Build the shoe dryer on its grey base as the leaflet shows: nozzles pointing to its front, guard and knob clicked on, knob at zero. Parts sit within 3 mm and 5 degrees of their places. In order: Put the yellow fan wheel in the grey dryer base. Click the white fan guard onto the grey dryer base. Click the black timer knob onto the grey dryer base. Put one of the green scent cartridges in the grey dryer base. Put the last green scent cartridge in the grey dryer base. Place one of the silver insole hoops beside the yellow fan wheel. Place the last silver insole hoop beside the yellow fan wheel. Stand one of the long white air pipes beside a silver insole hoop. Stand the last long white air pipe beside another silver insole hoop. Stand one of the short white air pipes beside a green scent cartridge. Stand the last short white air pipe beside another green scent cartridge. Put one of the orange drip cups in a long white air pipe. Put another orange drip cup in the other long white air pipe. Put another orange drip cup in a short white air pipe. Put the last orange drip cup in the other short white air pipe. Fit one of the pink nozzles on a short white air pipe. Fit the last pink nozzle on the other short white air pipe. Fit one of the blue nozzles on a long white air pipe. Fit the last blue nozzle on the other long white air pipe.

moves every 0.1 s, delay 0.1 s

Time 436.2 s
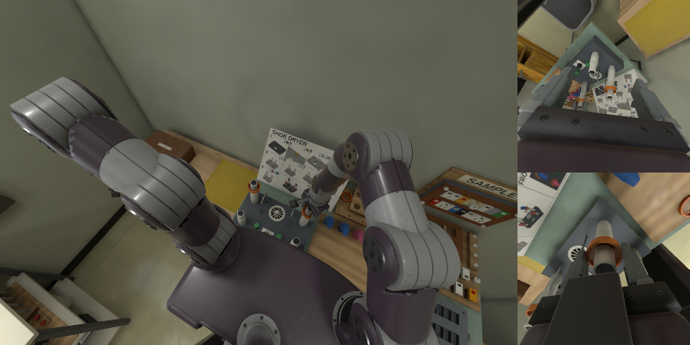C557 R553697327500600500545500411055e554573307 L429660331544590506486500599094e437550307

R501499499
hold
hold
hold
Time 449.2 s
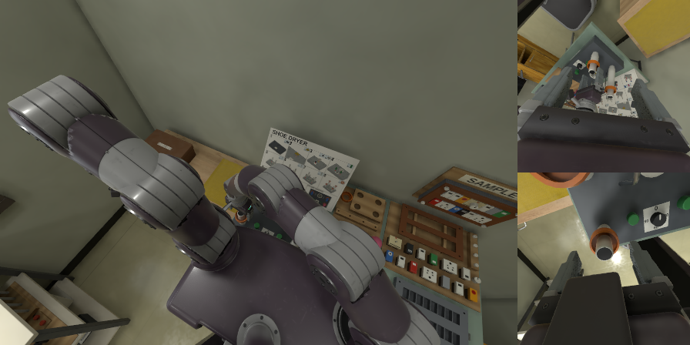C557 R485701330500600500584500445080e511590298 L429659331544590506486500599094e437550307

R501449499
R501459499
R501471499
R501483499
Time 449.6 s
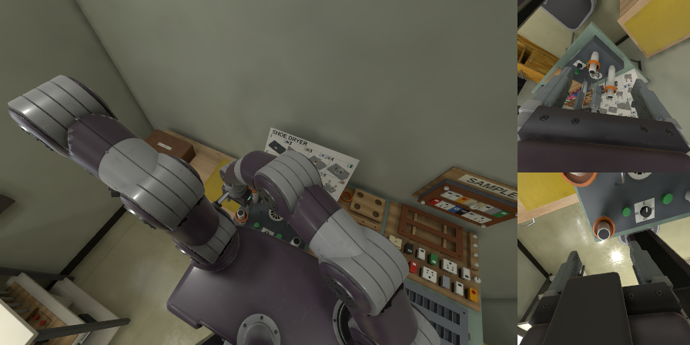C557 R484682330500600500584500445080e515574294 L429659331544590506486500599094e437550307

hold
hold
hold
B504502500
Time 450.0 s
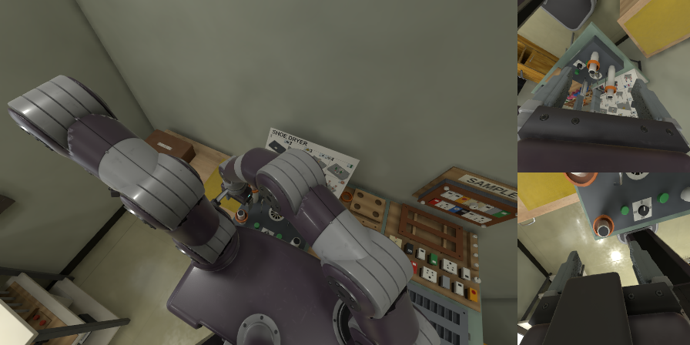C557 R485679330500600500584500445080e515571293 L429659331544590506486500599094e437550307

B515508500
B528515500
B537520500
R501502508 B537520500
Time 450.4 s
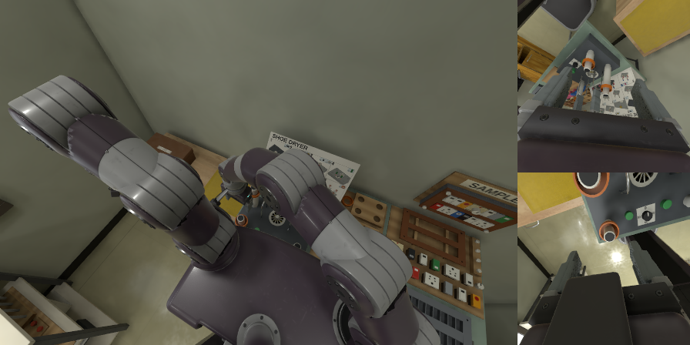C557 R484679332500600500584500445080e515572294 L429659332544590507486499599094e437550308

B531517500
B517509500
hold
hold
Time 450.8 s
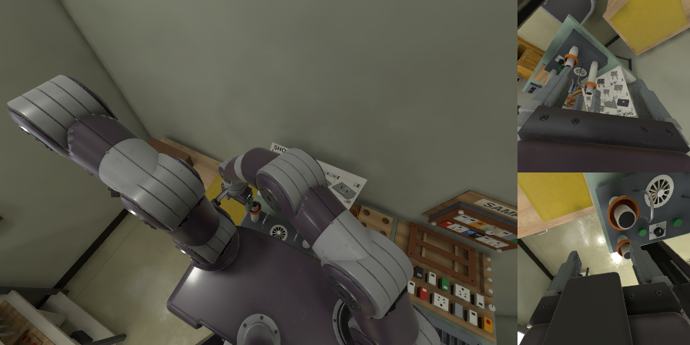C558 R485680327500600499584499445080e516571288 L430660328544590505486501599094e437549302

hold
hold
hold
hold
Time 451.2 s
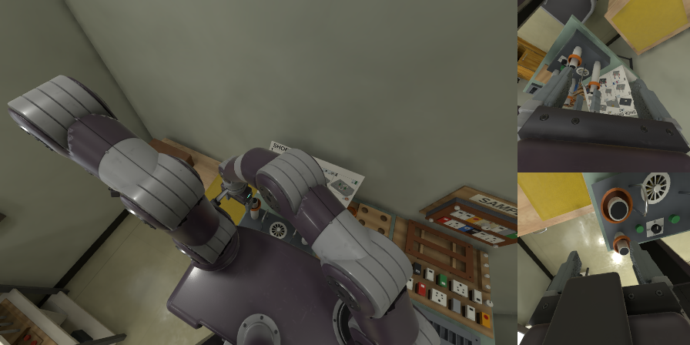C557 R484679330500600500584500445080e515571294 L429659331544590506486500599094e437550308

hold
hold
hold
R501497498
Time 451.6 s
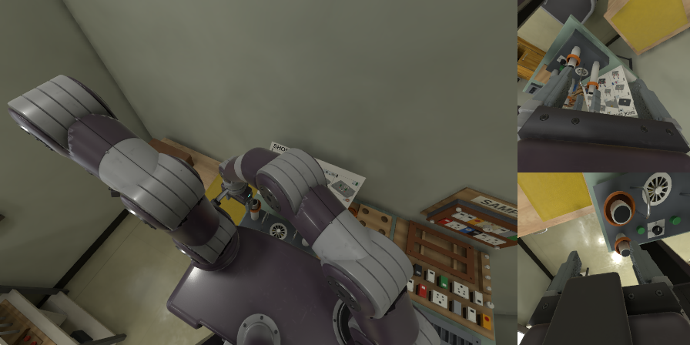C557 R485679330500600500584500445080e515571293 L429659331543590506486500599094e437550307

R503487500500499500500
R507475501500497500500
R518470501500493500500
R530471501500490500485
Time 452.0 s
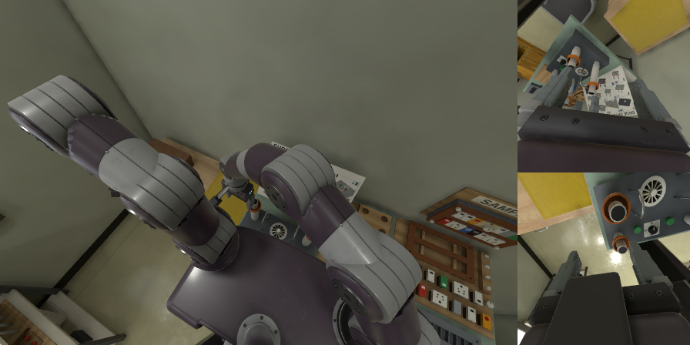C557 R487672330500600500586500448080e518567291 L429660331544590506486500599094e437550306

R541478501500486500500
R549486502499483499500
R553493503499481499500
R554498503500481499500
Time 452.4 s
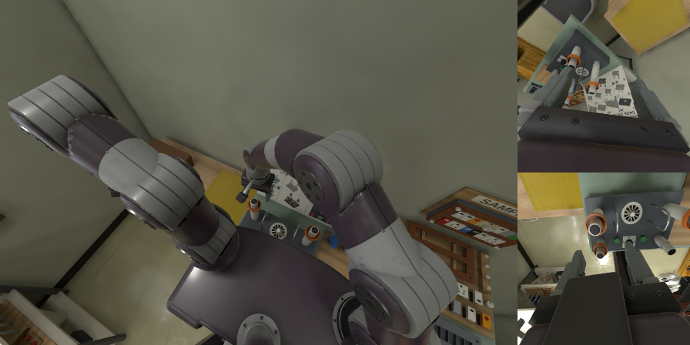C557 R504664331499600500595500469065e528557289 L429659331544590506486500599094e437550307

R556500503500482499500
R556501502500483499500
R556501502500483499500
R556501503500483498500
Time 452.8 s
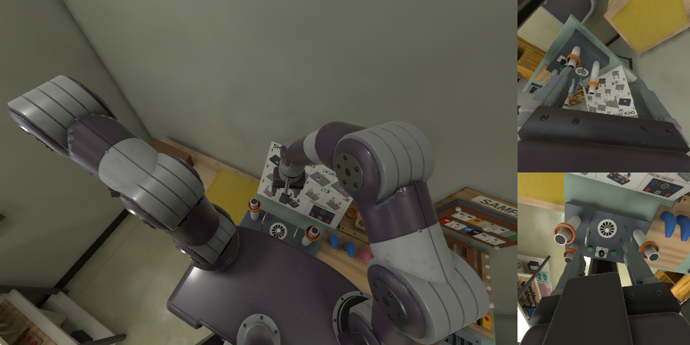C557 R528664332499600500600501496065e541553290 L429659331544590506486500599094e437550307

R557501503500483498500
R556501503500484499500
R556503502500484499500
R557505502500484498500
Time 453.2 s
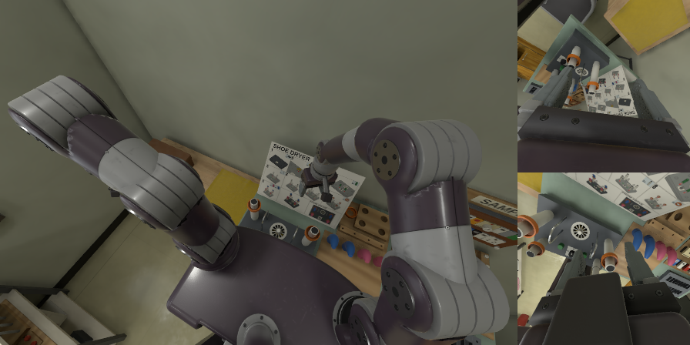C557 R552664334499600500598501521065e554552291 L429659331544590506486500599094e436550307

R556508502500484498500
R555510502500484499500
R554514503501484499500
R553517503501484499500
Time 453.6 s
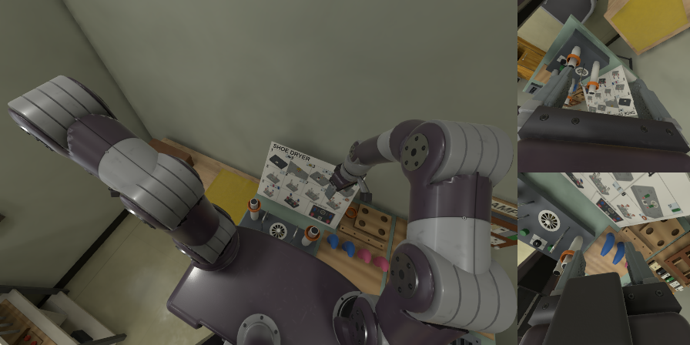C557 R575668335499600499590501544065e567555293 L429659331544590506486500599094e436550307

R552521502500484498500
R551525501500484498500
R548529501500484499500
R545533501501484499500
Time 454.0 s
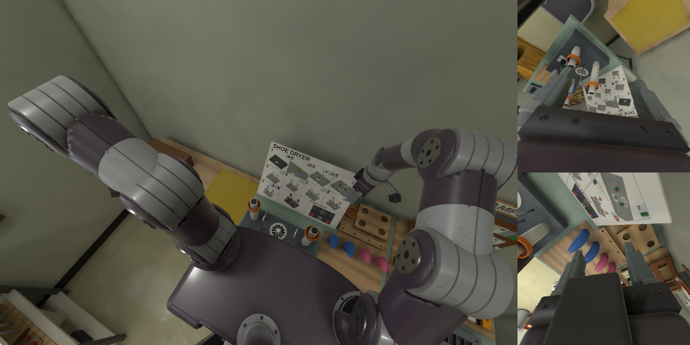C557 R597678336499600499577501564065e580564298 L429659331544590506486500599094e436550307

R542537501501485499500
R539540502501486499500
R534543502501486499500
R529546503501487498500
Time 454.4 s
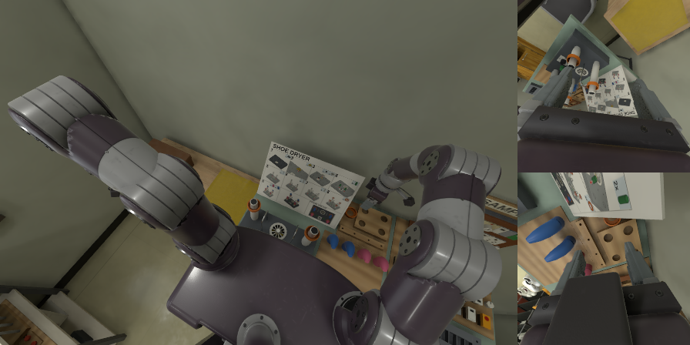C557 R614695338499600499560501580065e592579302 L429659331544590506486500599094e436550307

R522549504501489498500
R514551504501492499500
R504552504501494499500
R497551505
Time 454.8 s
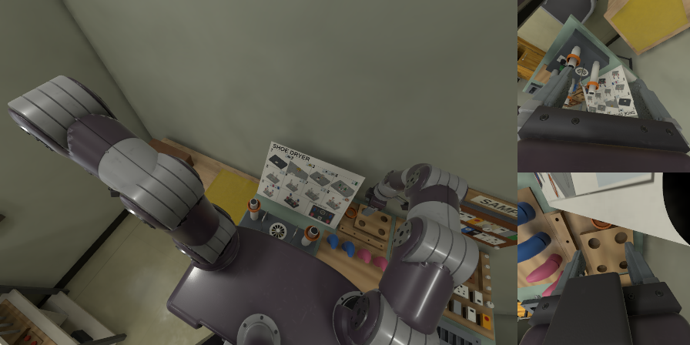C557 R622717340499600499547501588065e599601304 L429659331543590506486500599094e436550307

R494543505501499499500
R493531503
R496516501
R499505500
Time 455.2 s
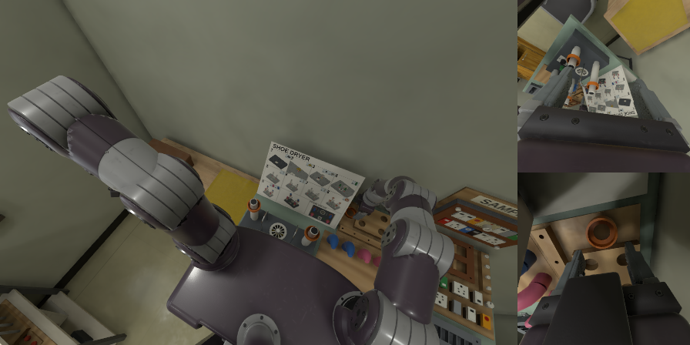C557 R619733341500600499546501589065e598619306 L429659331543590506486500599094e436550306

hold
hold
R498505500
R496511500
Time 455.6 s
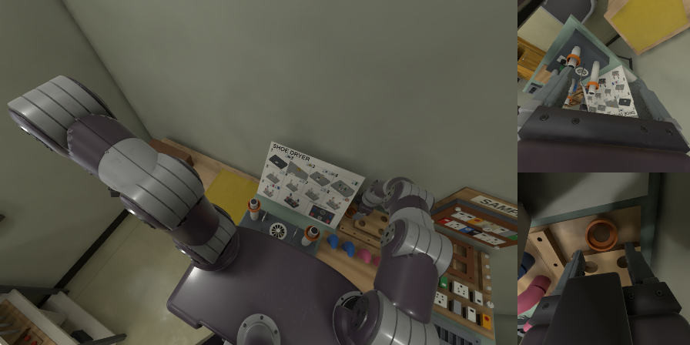C557 R619734342500600500546500589065e597621306 L429659331544590506486500599094e436550307

R496514500500499500500
R496514501
R496513501
R497511500
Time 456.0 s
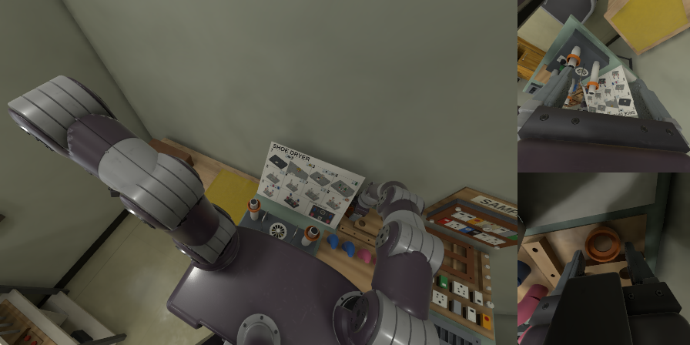C557 R617740343500600499545501589065e596627306 L429659331543590506486500599094e436550307

hold
R500501499
hold
R500500499500500500460
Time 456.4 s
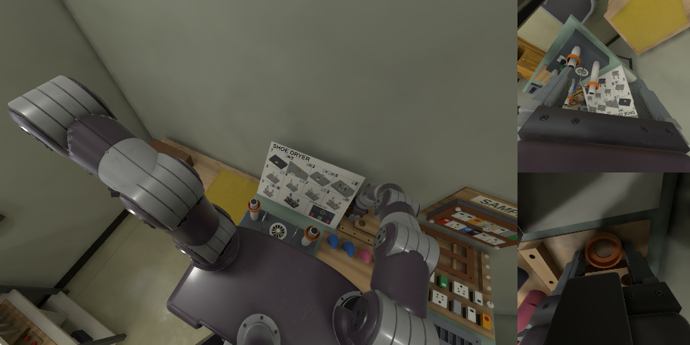C557 R616743343500600499545500589065e595631305 L429659331544590506486500599094e436550307

R500499499500500500460
R500499499500500500460
R500499499500500500490
R500499499500500500490
R501499499501500500490
hold
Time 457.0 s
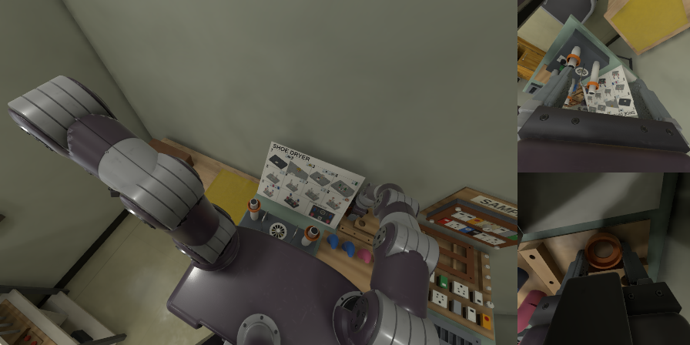C557 R616743343500600499545501589055e595631305 L429659331544590506486500599094e436550307

R500499499
hold
hold
hold
R501486499500501500500
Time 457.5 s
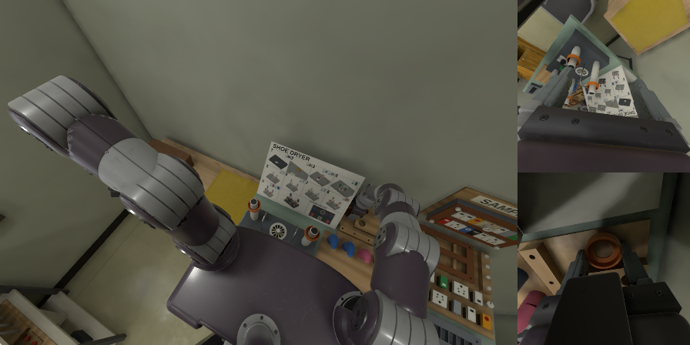C557 R616743343500600500545500589055e595631305 L429659331544590506486500599094e436550307

R502472497500502500500
R506464489499506500500
R511463481499511501500
R515464475499515501500
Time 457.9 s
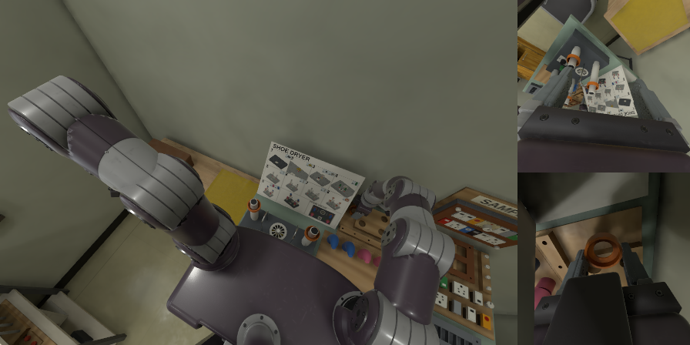C557 R618731340501600500551499586055e597619306 L429659331544590506486500599094e436550306

R517467472499518501500
R517470472499519500500
R515471473499519500500
R513472476500519501500
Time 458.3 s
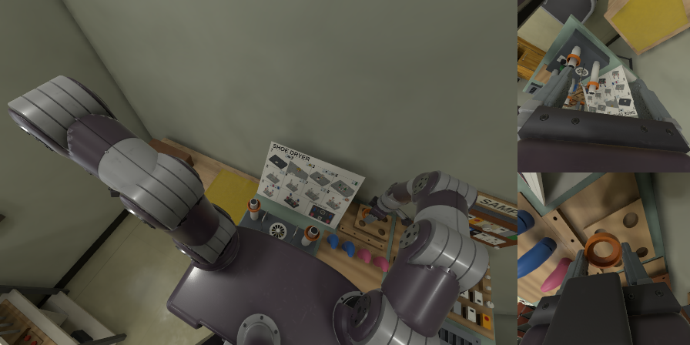C557 R625717329501600500572499569055e603602301 L429659331544590506486500599094e436550307

R511474478500519501500
R509476480499518500500
R506477483499518500500
R503479487499519501500
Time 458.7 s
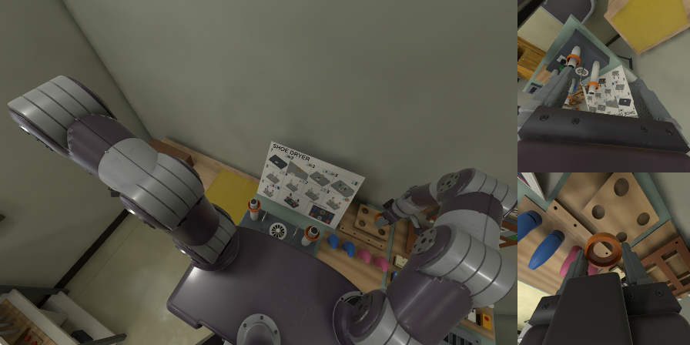C557 R630706321501600500588499547055e606589295 L429659331544590506486500599094e436550307

R500481489499519501500
R497484493500518500500
R493487497500519500500
R488490502500519500500
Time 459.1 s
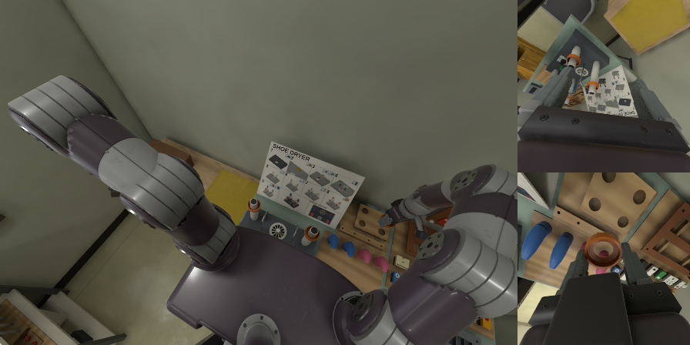C557 R629698318501600500598499519055e605581292 L429659331543590506486500599094e436550307

R484492506500518500500
R479496512500518501500
R475499517500518501500
R472501519501518500500
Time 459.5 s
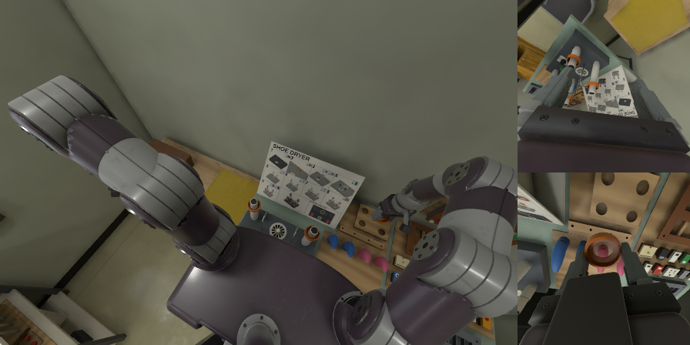C557 R621696322500600499600499490055e601578294 L429659331543590506486500599094e436550307

R470502519501518500500
R470502518501517501500
R471501515501516501500
R474501505501511501500
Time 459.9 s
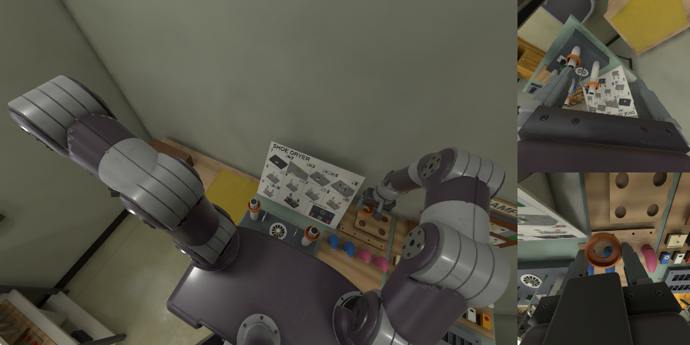C557 R608697330501600500593499464055e592579300 L429659331543590506486500599094e436550307

R478500497500506501500
R488500496500503501500
R497500497
hold
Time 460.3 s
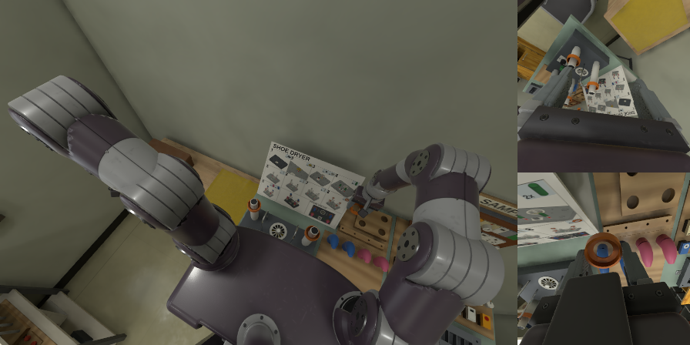C557 R601697330500600500590500456055e587578302 L429659331544590506486500599094e436550307

R501499499
hold
B492504500
B478510500
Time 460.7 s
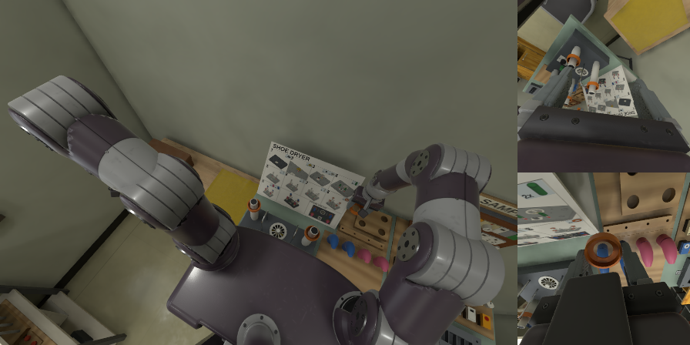C558 R601697330500600500590500456055e587578301 L429659331543590506486500599094e436550307

B465516500
B456519500
B452521501
B455520501
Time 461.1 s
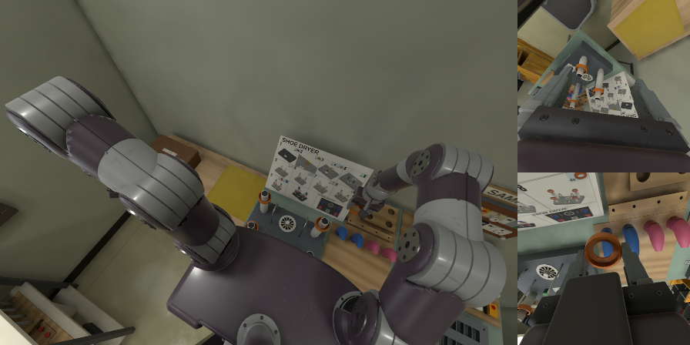C558 R600697329500600500590500456055e589577302 L428659330543590506486500599094e438550308

B465515500
B478510500
hold
hold
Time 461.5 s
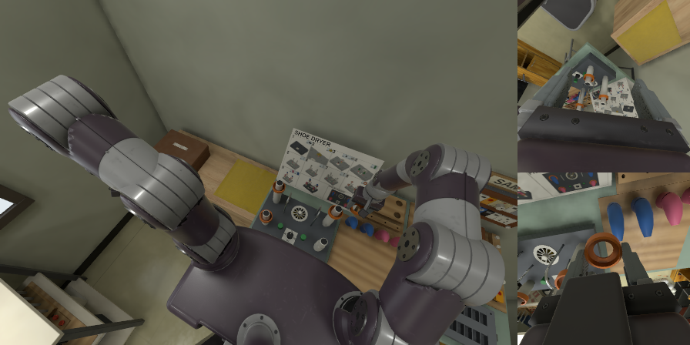C557 R602697331500600500590500456055e590578303 L430659332544590506486500599094e439550309

hold
hold
hold
hold
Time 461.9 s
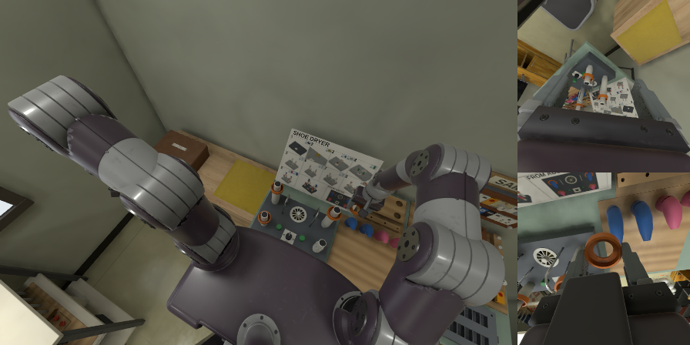C558 R600698330500600499590500456055e586578301 L428659331543590506486500599094e435550306

hold
hold
R500487498
R497473496500499500500
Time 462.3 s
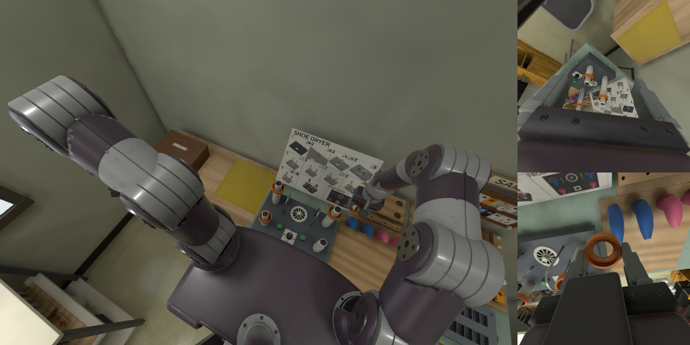C557 R601697330500600499590500456055e587578301 L429659331544590506486500599094e436550307

R490467489500498500500
R482467482500496500500
R474474474499493501500
R467483468499491501500
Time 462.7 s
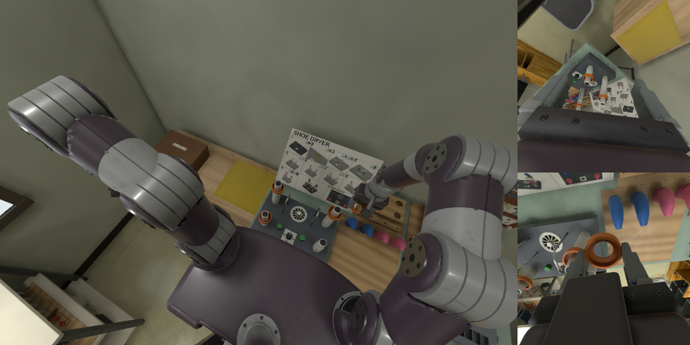C557 R595683325501600501592500460055e583566296 L429659331544590506486500599094e436550307

R463494465499490501500
R462502464499489501500
R463512465499488501500
R465521467500487501500
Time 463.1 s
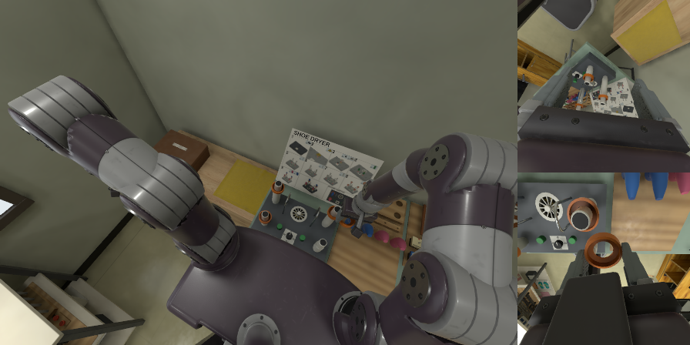C557 R579681311500600500597500475055e574558290 L429659331544590506486500599094e436550307

R470531470500487501500
R476537475500489500500
R485534484500493500500
R492527492500496501500
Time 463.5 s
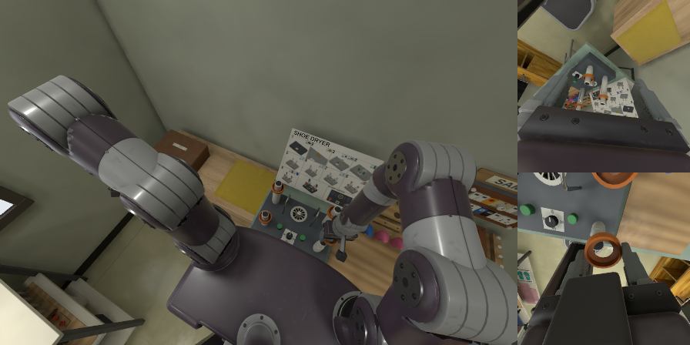C557 R567695299501600499600499492055e567566295 L429659331543590506486500599094e436550307

R497515495e499515509
Re500505505
hold
hold
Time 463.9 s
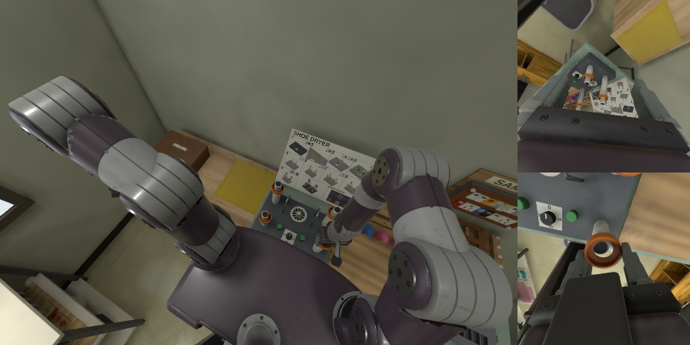C557 R565702298500600499600500495055e566574298 L429660331544590506486500599094e436550307

R500500499
R499501499
R497502499
R497503500
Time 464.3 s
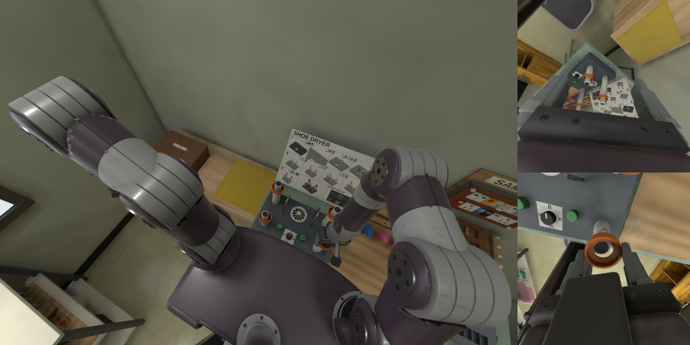C557 R565702298500600499600500495055e566575299 L429660331544590506486500599094e436550307

R499504500
R500504499
R501505498
R501505499
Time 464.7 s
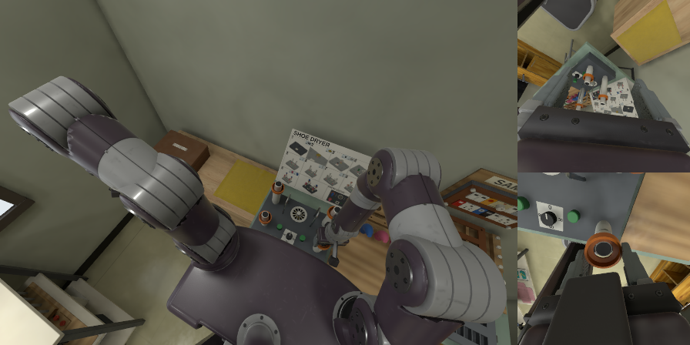C557 R564704298500600499600500495055e565576299 L429660331544590506486500599094e436550307

R501505500
R501505499
R500505499
R500505499
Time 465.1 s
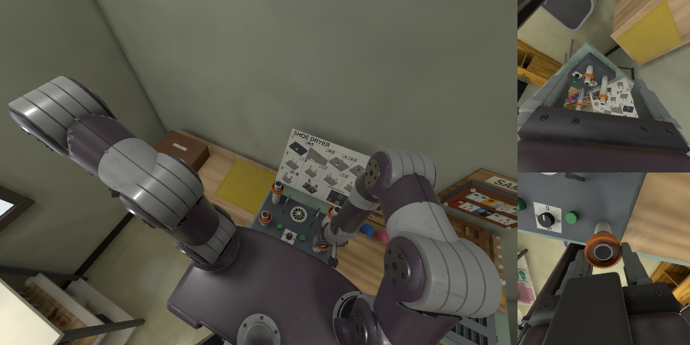C557 R564706298500600499600500495055e565579301 L429660331544590506486500599094e436550307

R501505499
R501505499
R501505499
R501505499
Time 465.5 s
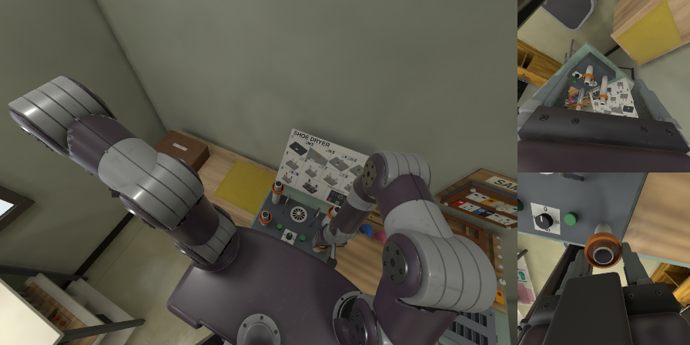C557 R564709298500600499600500495055e565581301 L429660331544590506486500599094e436550307

R500505499
R500505499
R501505499
R501505499
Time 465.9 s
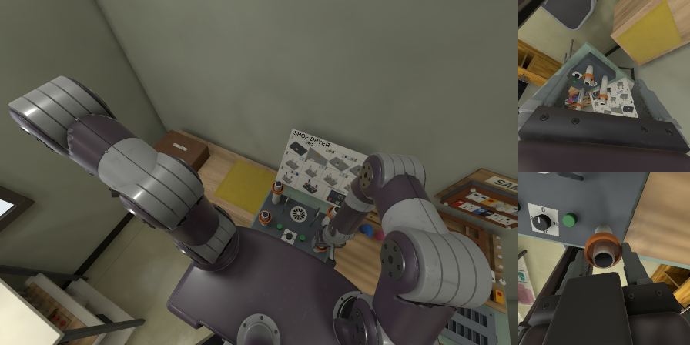C557 R564711298500600499600500495055e565584302 L429660331544590506486500599094e436550307

R501505499
R500505500
R500505500
R501505499
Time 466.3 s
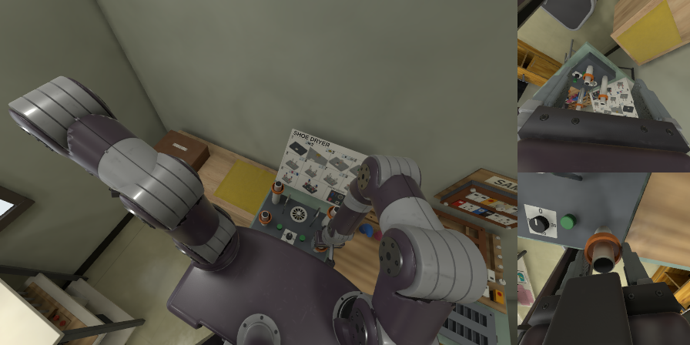C557 R564714298500600499600500495055e565587303 L429660331544590506486500599094e436550307

R501505499
R500500499
hold
R501500500
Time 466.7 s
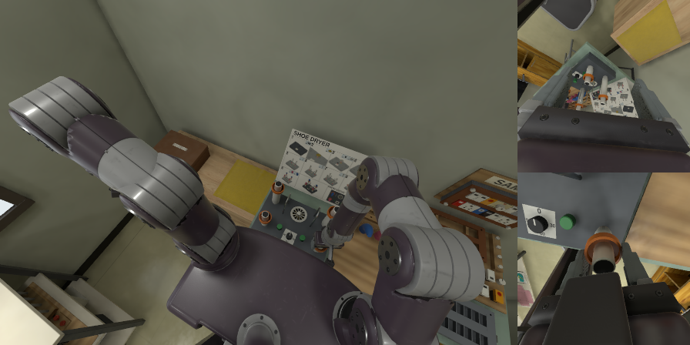C557 R564715298500600499600500495055e566588304 L429660331544590506486500599094e436550307

hold
hold
hold
R501500499500500500525
hold
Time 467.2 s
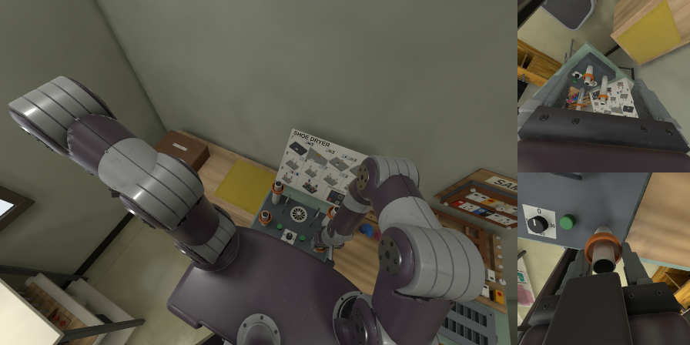C557 R564715298500600499600500495055e566588304 L429660331544590506486500599094e436550307

hold
R500499500
hold
hold
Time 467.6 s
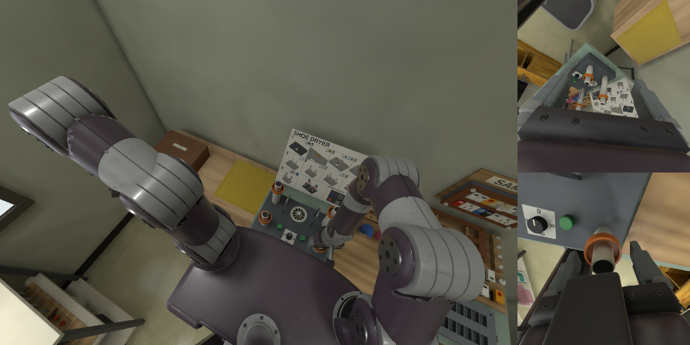C557 R564715298500600499600500495080e565588303 L429660331544590506486500599094e436550307

R502487499
R504474500501501500500
R511468500500503500500
R519469502500506500476
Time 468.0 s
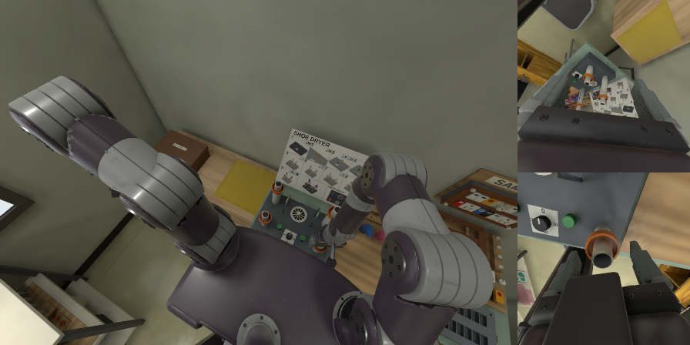C557 R565709298500600500600500494080e566582301 L429660331544590506486500599094e436550307

R529477505500509500500
R539485508499512499500e530486493 Le501500500
R547495509499513499500e536496498
R550504510500512500500
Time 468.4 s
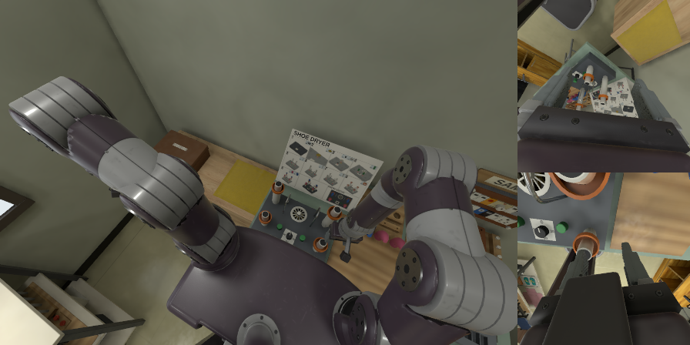C557 R577699301500600500598500481056e576572297 L429660331544590506486500599094e436551307

R550511510500511500500
R546514508500509500500
R536512505500506499500
R526509503500503499500
